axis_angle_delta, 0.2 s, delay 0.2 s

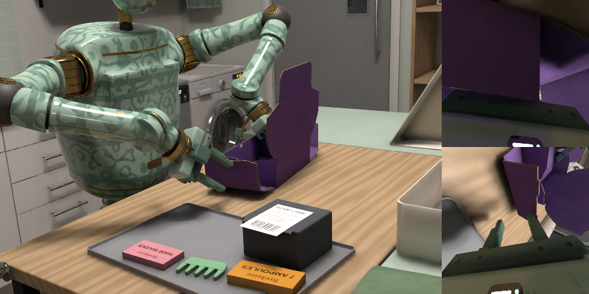R 540 -183 73, 33 71 -63, -8 68 73, 50. L 507 176 29, 65 8 -76, -13 99 0, 2. Base. Camera 1247 -1114 459, -58 77 -26, 80 59 -6

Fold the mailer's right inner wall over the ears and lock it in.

right position: -0.1 1.2 -3.3; rotation: 1.00 0.08 0.01 7.2
left position: 0.1 0.1 -0.4; rotation: 0.40 -0.53 0.75 0.4; gripper: 0.0
base: 0.0 0.0 0.0
